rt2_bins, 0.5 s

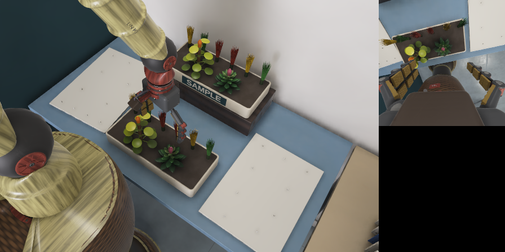R 362 -74 271, 0 0 -100, -17 -99 0, 132. Base. Camera -54 -436 1053, 48 32 -82, 58 -81 3

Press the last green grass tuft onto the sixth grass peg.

0 129 127 128 128 128 128 1 128 128 128
